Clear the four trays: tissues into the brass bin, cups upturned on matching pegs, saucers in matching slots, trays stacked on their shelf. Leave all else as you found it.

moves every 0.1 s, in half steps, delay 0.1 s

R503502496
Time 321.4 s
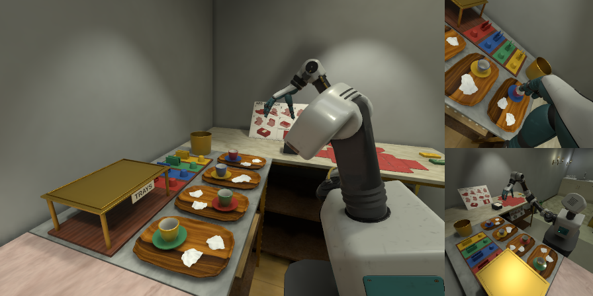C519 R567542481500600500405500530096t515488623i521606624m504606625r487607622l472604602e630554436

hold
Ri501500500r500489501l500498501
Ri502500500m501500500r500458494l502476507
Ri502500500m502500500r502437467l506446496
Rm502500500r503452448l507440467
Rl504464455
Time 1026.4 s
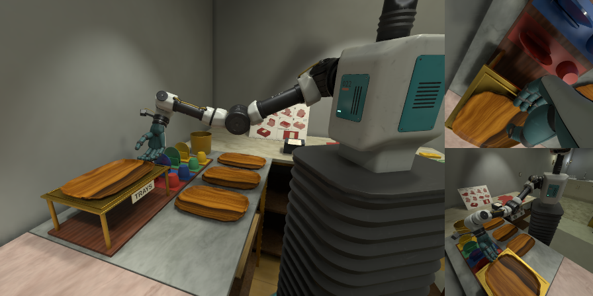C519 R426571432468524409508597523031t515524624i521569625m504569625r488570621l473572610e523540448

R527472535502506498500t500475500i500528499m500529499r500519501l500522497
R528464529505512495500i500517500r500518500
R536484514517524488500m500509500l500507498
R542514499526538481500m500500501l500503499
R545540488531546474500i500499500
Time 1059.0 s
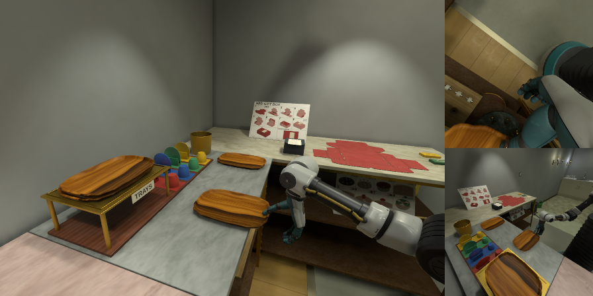C519 R550618392437574525569567473084t515497624i521596625m504596625r488596622l472597606e607573320

R495500505509500523500i500495500m500495500r500496500l500496502
R491498505512500533500i500495500m500495500r500496500l500496502
R489496507515500538500i500495500m500495500r500496500l500495501
R487498508517500540500i500495500m500495500r500496500l500496501
R485498508517500542500i500495500m500495500r500496500l500494500
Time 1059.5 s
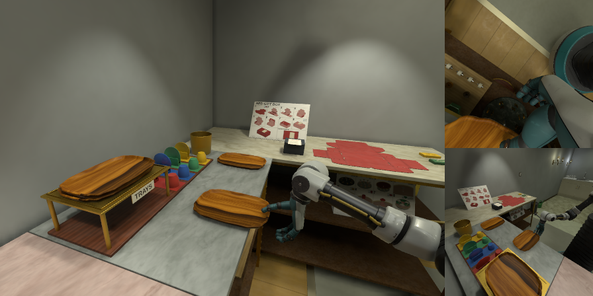C519 R547617393424557530553582479075t515498624i521588625m504588625r488590622l472590609e617575318

R485498506515500542500i500495500m500495500r500496500l500494500
R485498508515500542500i500495500m500495500r500496500
R485498508515500540500i500495500m500495500r500495500l500495500
R487500508515500536500i500495500m500495500r500495500l500495500
R489500505512500529500i500495500m500495500r500495500l500495500
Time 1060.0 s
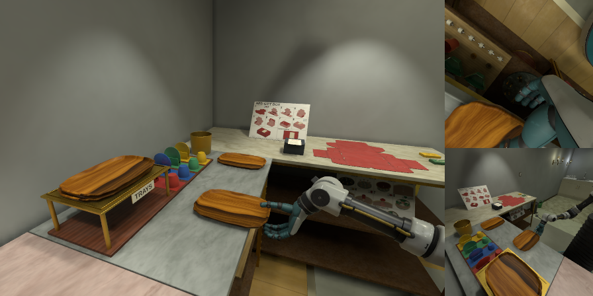C519 R541615396409522536521597491067t515498624i521580625m504580625r488583622l472581609e628577315

R493500505509500521500i500495500m500495500r500495500l500495500
R496502502506500515500i500495500m500495500r500495500l500495500
Ri500495500m500495500r500495500l500495500
Ri500495500m500495500r500494500l500495500
Ri500495500m500495500r500494500l500495500
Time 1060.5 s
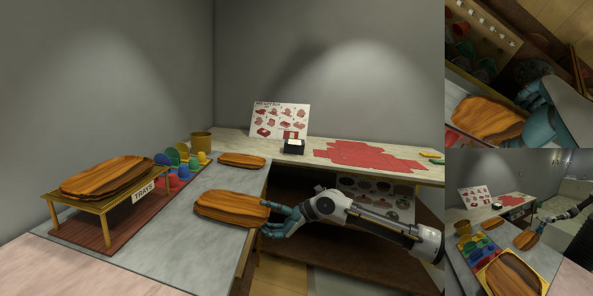C519 R539614396407504537503600498059t515498624i521572625m504572625r488575622l472573609e630577313

Ri500495500m500495500r500494500l500495500
Ri500495500m500495500r500494500l500495500
Ri500495500m500495500r500494500l501495500
Ri500495500m500495500r500494500l501495500
Ri500495500m500495500r500494500l500495500
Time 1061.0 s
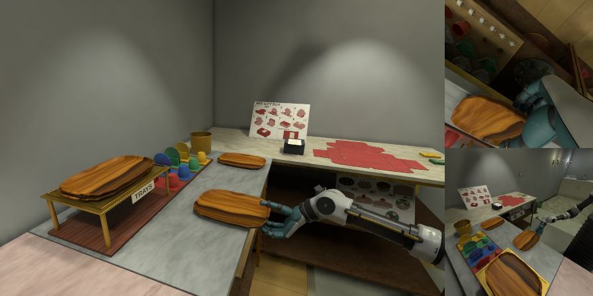C519 R539614396407504537504600498051t515498624i521564625m504564626r488565622l472564609e630577313

Ri500495500m500494500r500494499l500495500
Ri500494500m500494500r500494499l500495500
Ri500494500m500494500r500495500l500495500
Ri500494500m500494500r500496500l500495500
Rt500504501i500498499m500499499r500494500l500495500
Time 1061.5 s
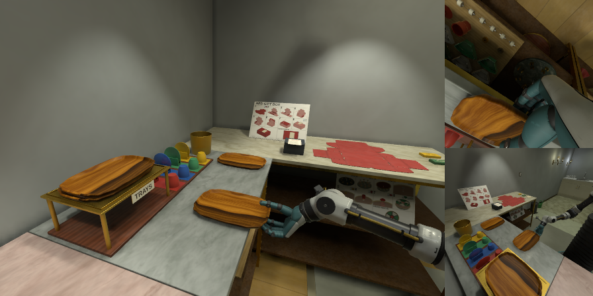C519 R539614396407504537504600498042t515498624i521556626m504555626r488556622l472556609e630577313

R502500502t500516501i500494497m500498498
Rt501528499i499489494m500495496
Rt502534496i499486493m500493496r501495498
hold
Rt502523492i498485494m501489498l500497500
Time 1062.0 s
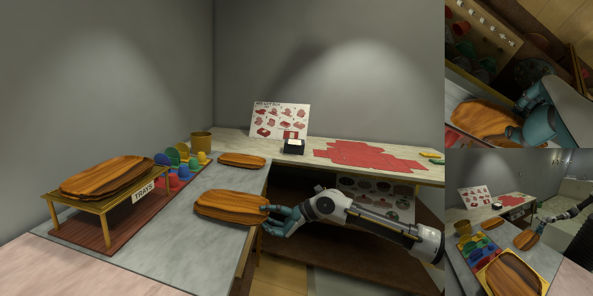C519 R539614397407504537504600498007t516525624i520545621m504549622r488549621l472551609e630577313

Rt501519493i497483493
Rt501519493i497481492
R502500500t501522492
Rt501523492i497482490
hold
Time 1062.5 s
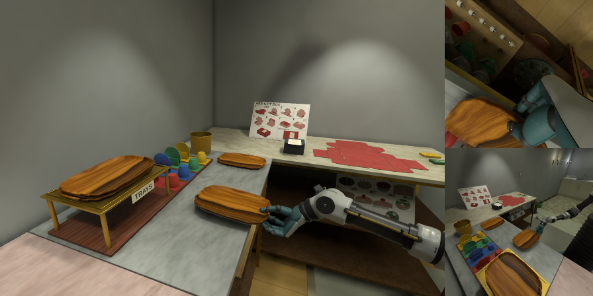C519 R539614397407505537504600498001t517528623i521544623m503544624r489546620l472549609e630577313

R502500500
hold
Rm502493495
hold
hold
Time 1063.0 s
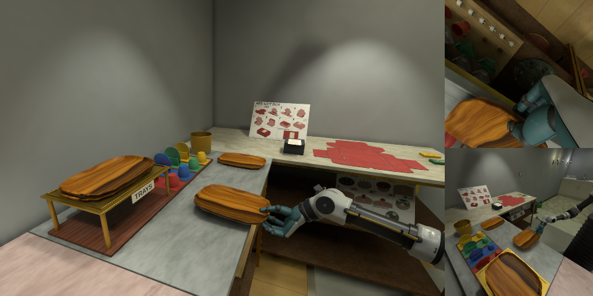C519 R539614396407505537504600498001t517528623i521544623m504544624r489546620l472548609e630577313

R504494500
R504486500
R504472501
R502458502
R503442506502496504500
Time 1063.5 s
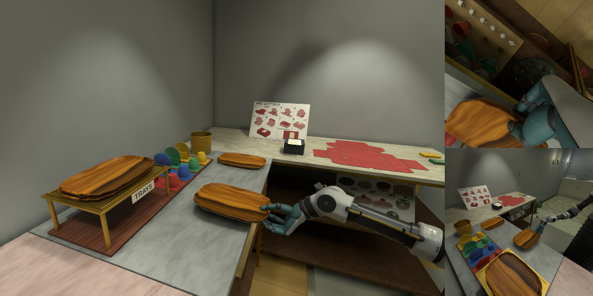C519 R539611396407505537504600498001t517528623i521544623m504544623r489547620l472548609e631577313

R505432509502490502500t500523492i497482489m501492495
R509422525502478500500
R511420537502466500500
R512418547502458500500
R512420551502452498500
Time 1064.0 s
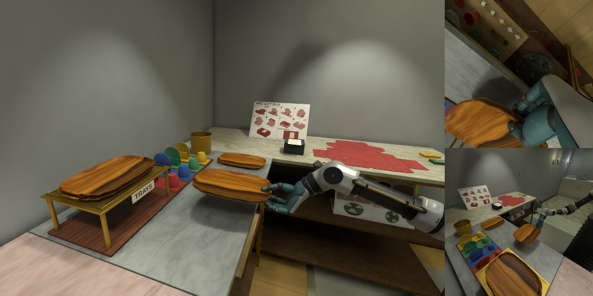C519 R539593400403505524505600500000t516528623i521544623m505544623r489547620l472548609e637570325

R513418553502450498500t501522493i497481489m501491495
R512420551502452498500
R510424549502454498500
R510430545502456498500
R506446533500466498500
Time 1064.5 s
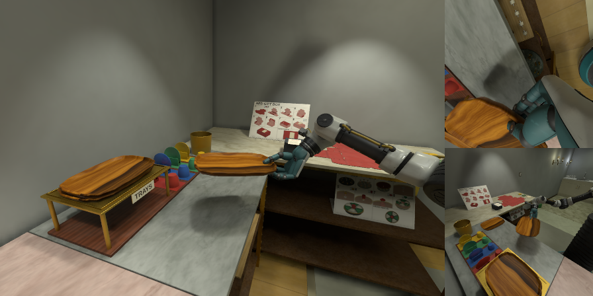C519 R542573412402508483508600504000t516528623i521544623m504544624r489547620l472548609e627552345

R504464520500478500500m501491494
R503484508500488500500
hold
hold
R504502500500502502500
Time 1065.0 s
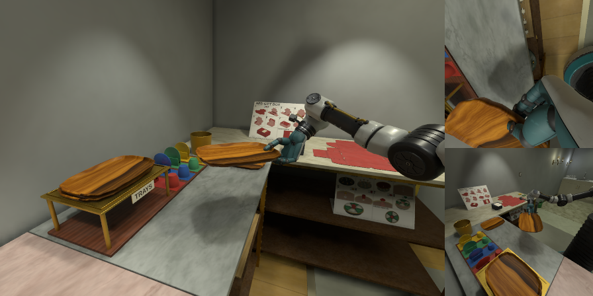C519 R542565416407510465508600505000t516528623i521544623m505544623r489547620l472548609e614540353

hold
hold
hold
Rt500521493i497480488m501490493
hold
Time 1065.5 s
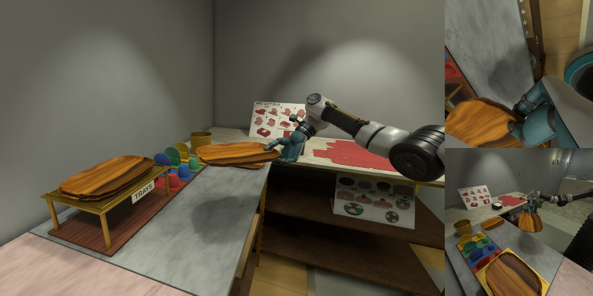C519 R542565416406510466508600505000t516528623i521544623m505544623r489547620l472548609e614540353

R506502501
hold
hold
hold
hold
B501497503
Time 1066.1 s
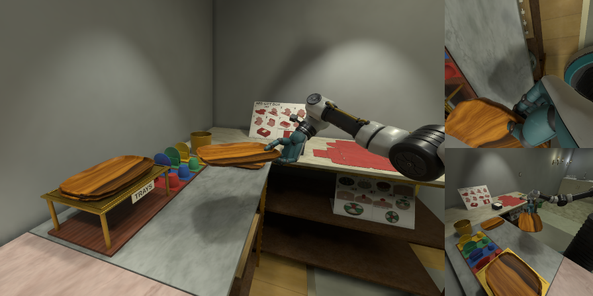C519 R542565416406510466508600505000t516528623i521543623m504543623r489547620l472548609e614540353

B502491509
B504483516
Rt500521494i497480488m502489493 B506477522
B508471528
B509465533
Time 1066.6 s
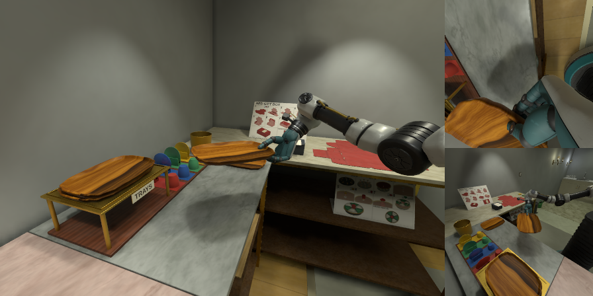C519 R537565420408510461508600506001t516528623i521543623m504543623r489547620l472548609e612540360

B510460538
B512455544
B514450549
B515447552
B516444554
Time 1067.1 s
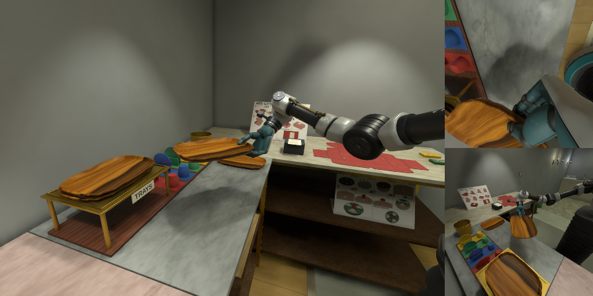C519 R518565431416510447507600507001t516527623i521543623m504543623r489547620l472548609e603540383

Rt501522493i497479487m502489492 B517442557
B517440560
B516437562
B516436562
B517437562
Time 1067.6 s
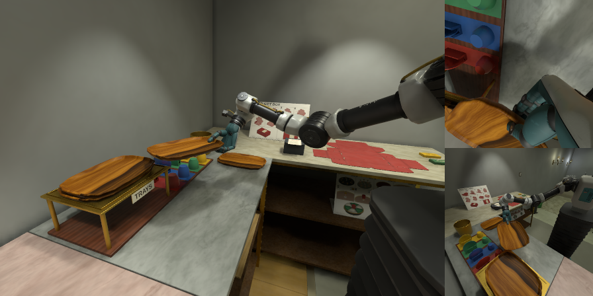C519 R489568445430509429506600507000t516527623i520543623m504543623r489547620l472548609e584541412

B517440560
R508486481 B517441559
R511492493 B516443557
B515446554
B515449549
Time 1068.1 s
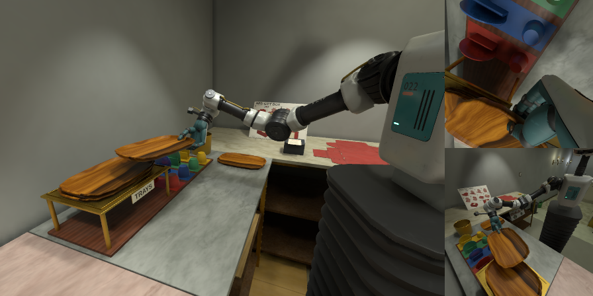C519 R460566445448510415504599509000t516527623i520543623m504543623r489547620l472548609e561543438

B514452544
B512457540
B511462536
B509468530
R510494497498502502500 B507474524
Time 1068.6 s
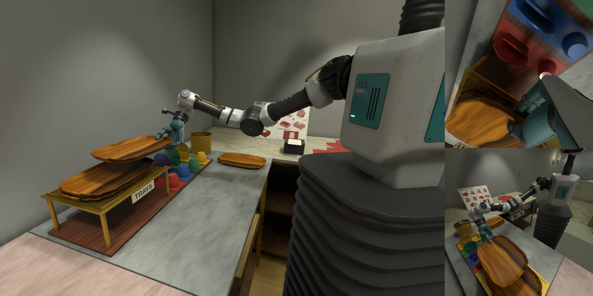C519 R439566445462510408502600509000t516527623i520543623m504543623r489547620l472548609e539543454

B505481519
B503487513
B502494506
hold
hold
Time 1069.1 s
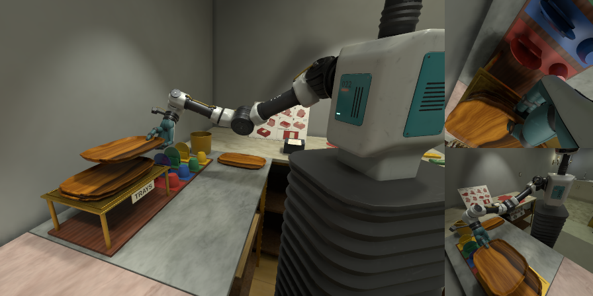C519 R432566443467509406501600509000t516527623i520543623m504543623r489547620l472548609e530543460

Ri497478486m502488491
hold
hold
hold
hold
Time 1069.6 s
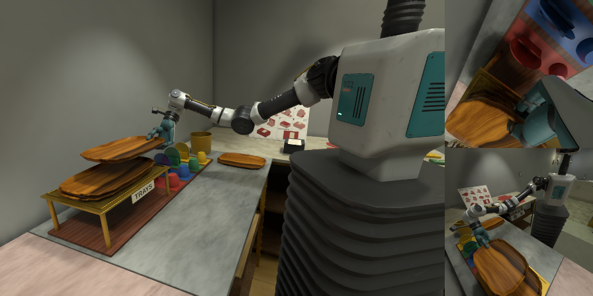C519 R432566443466509406501600509000t516527623i520543623m504543623r489547620l472548609e530543459

hold
R507504493500502502500
R506514487504500503500
R506528481506500503500
R505534479504500503500
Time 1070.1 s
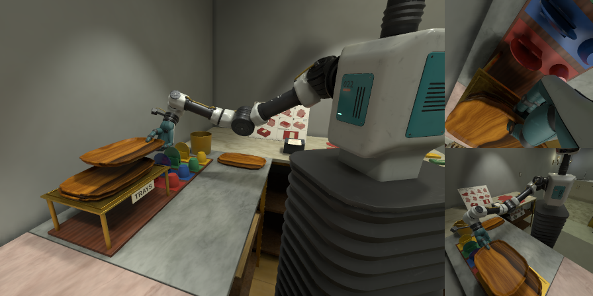C519 R432568442467511406501599512000t516527623i520543623m504543623r489547620l472548609e530544459

R506534485502500502500
R507526493
R508516499
R508508501
hold
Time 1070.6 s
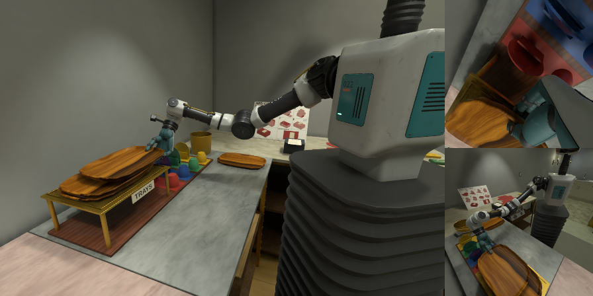C519 R432576439467513406500599514000t516527623i520543623m504542623r489547620l472548609e530547456

hold
R510496499502502500500t500517496i498483490m501492494
R510494499t500506499i499494497m500497498
R508492499504502498500t500499500i500501500m500501500r500501500l500501500
R508490499504502498500t500497500i501503501m500503500r500504500l500504500
R508486499506502497500t500496500i501505501m500505500r500505500l500505500
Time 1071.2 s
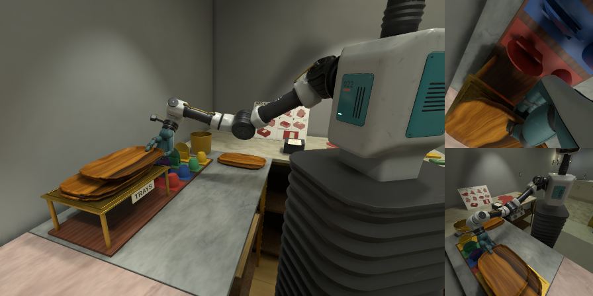C519 R432576439467515407501599515003t516525623i519544623m503543623r489547620l472549609e530547455

R508486499505502495500t500488500i501524501m500523502r500517501l499520500
R508486499505502495500t499490501i500521502m500518502l500517500
R508488499505502495500t499496501i500517501m501515502
R508488501505502495500t499504501m500508501r499508501l501506500
R511488507t500508500
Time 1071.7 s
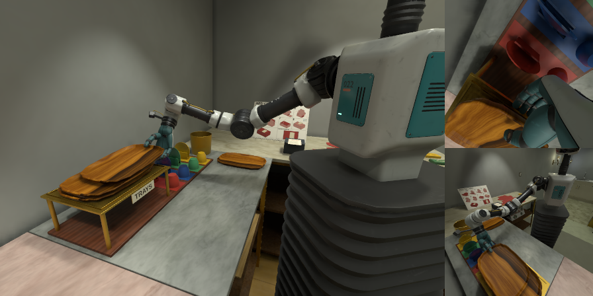C519 R432573439467521408505598520036t515514624i521566625m504564625r489564621l472568609e529546454

R514490516504502498500t500508500
R520492528
R523494539
R526496545
R523496537
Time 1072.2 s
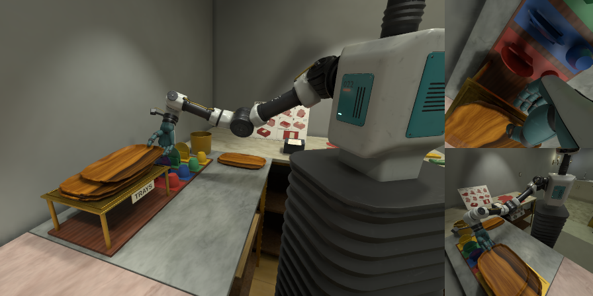C519 R434572445467524409508597523031t515523625i521569625m504569625r488570622l472571609e529544457

R517496524
hold
hold
hold
hold
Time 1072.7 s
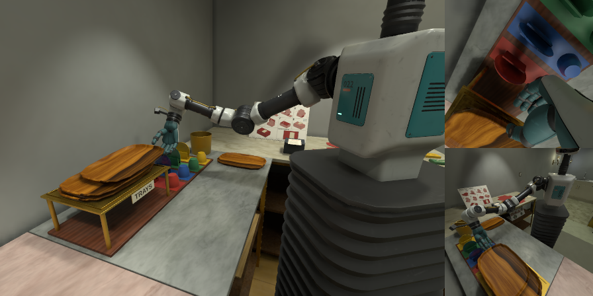C519 R436572450467524409508597523030t515524625i521569625m504569625r488570622l472571609e530543460

hold
R510496497
R509494495
hold
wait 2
R506490499
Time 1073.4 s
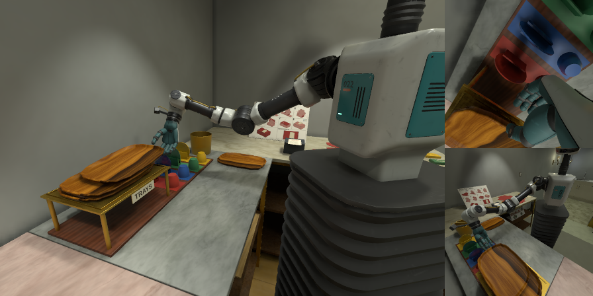C519 R436571450467524409508597523030t515524625i521569625m504569625r488570622l472571609e531543460

R504482498
R499470492
R495460489
R492462485
R494472481
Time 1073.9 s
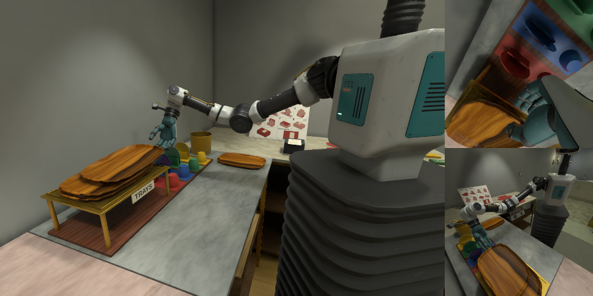C519 R433565449467524409508597523030t515524625i521569625m504569625r488570622l472571609e528541459

R497486476
R498492472
R498498466
R495498462
R493498459
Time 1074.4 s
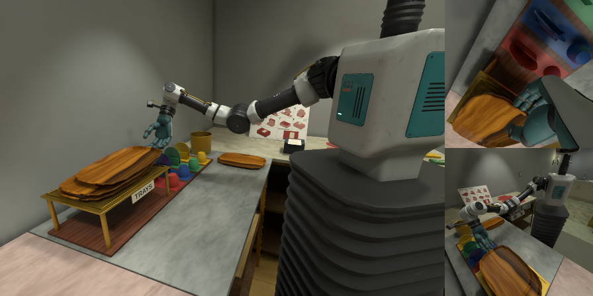C519 R430564442467524409508597523031t515524625i521569625m504570625r488570622l472571609e525541455

R493498459
R495500462m501499500
R498502468
R501502480
R504500485m500498499
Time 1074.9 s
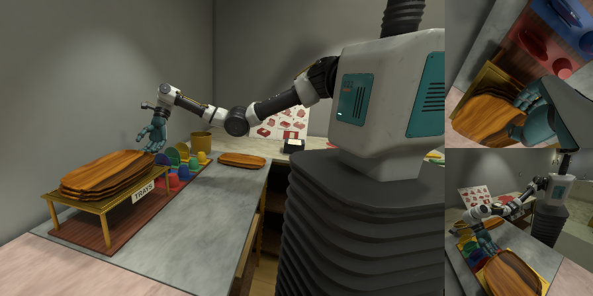C519 R427564433467524409508597523031t515524625i521569625m505570626r488570622l472571609e523542449

hold
R508498497
hold
hold
R512494513t500488500i500512500m499511500r500512500l500512500
R517488526t500477500i500524500m499524500r500523500l500520499
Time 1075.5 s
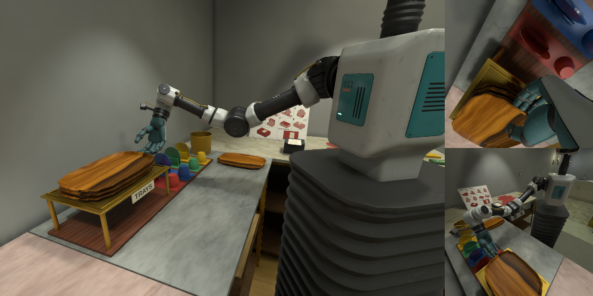C519 R427565432467524409508597523032t515523625i521570625m504570625r488570622l472572610e523543448

R523472535502504500500t500476500i500524500m500525500r500521501l500520497
R524464533504508498500r500515499l501511497
R528488527513522488500m500505500r500507499l500507497
R532524516522536481500
R532544510524540479500l500502499
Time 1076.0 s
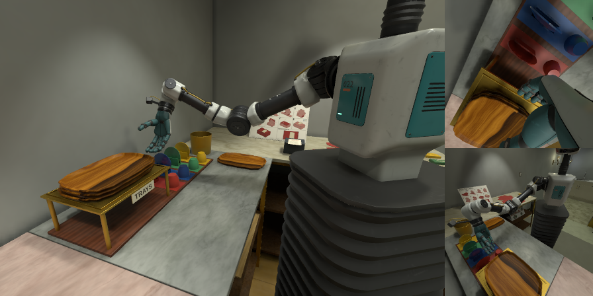C519 R431562440460532414516595528084t515497625i521596626m504597625r487596621l472596606e525542453

R525540507520534483500
R517526504511520491500l500499501
R510510501503508496500
Rl500500501
hold
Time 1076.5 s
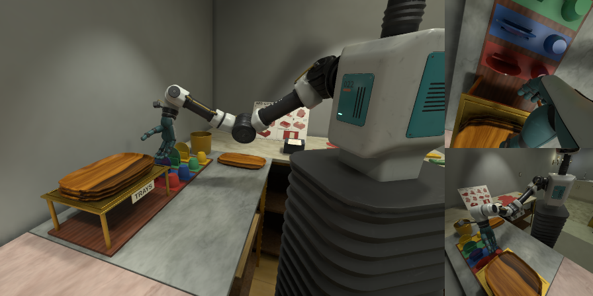C519 R434569442449546428532589534084t515497625i521596626m504596625r487597621l472597606e530550452

hold
B500501498
B498503490
B496506479
B494509469
B493512459
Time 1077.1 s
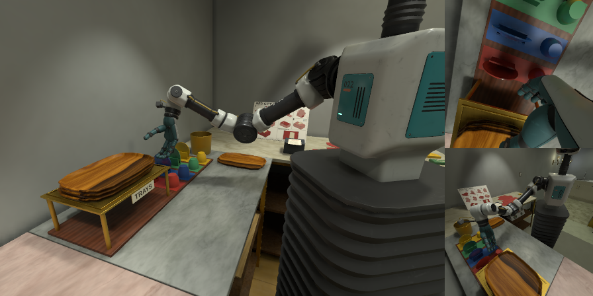C519 R437570446447546429533589533084t515497625i521596626m504596625r487597621l472596607e533550453

B492515450
B490518441
B489520435
B488522428
B488523426
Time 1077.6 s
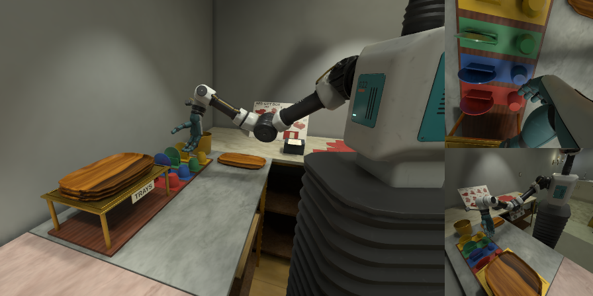C519 R461569469434546441539589526084t515497625i521596626m504596625r487597621l472596607e557550456

B487524422
B487524420
B487524422
B488523424
B488522428
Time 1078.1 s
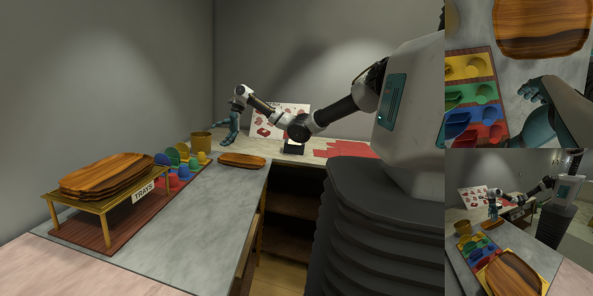C519 R504569492419546463544589513084t515497625i521596626m504596625r487597621l472596607e591550452

R504498498502502500500 B489521432
B490519438
R503498496 B491517445
B492514454
B492511461
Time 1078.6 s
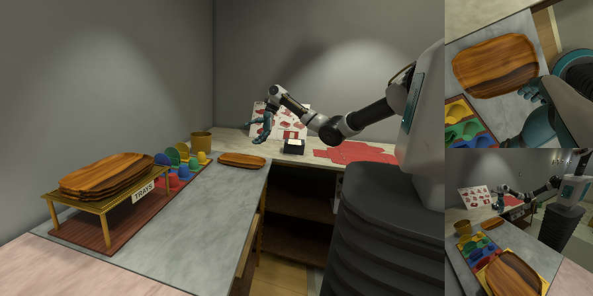C519 R542568501413546484547588503084t515497625i521596626m504596625r487597621l472596607e618550442

B493507471
R512514517 B495503483
R510510513
hold
hold
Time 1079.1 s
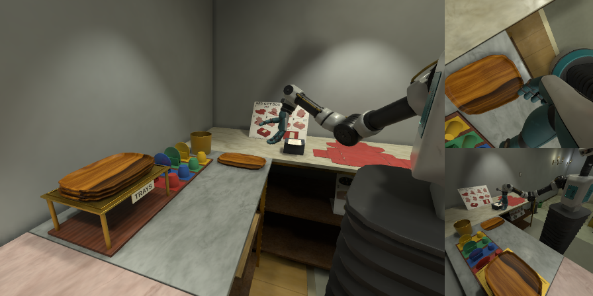C519 R559569503412546493546589498084t515497625i521596626m504596625r487597621l472596607e627548437

hold
R502500498
R506502499
hold
hold
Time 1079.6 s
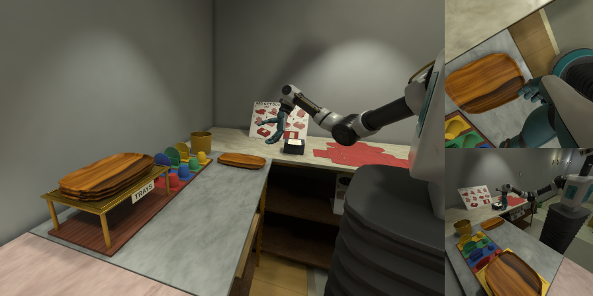C519 R557569503412546493547588498084t515497625i521596626m504596625r487597621l472596607e626548437

hold
hold
R510534497499512492500
R517568494500524482500
R525598489498534472500
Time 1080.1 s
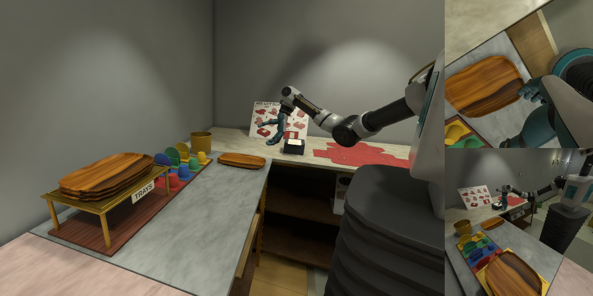C519 R558573503413550497550587496084t515497625i521596626m504596625r487597621l472596607e626549437

R527606489498540466500
R527614487498542466500
R523608489500538468500
R519592492499530476500
R511568495500518486500
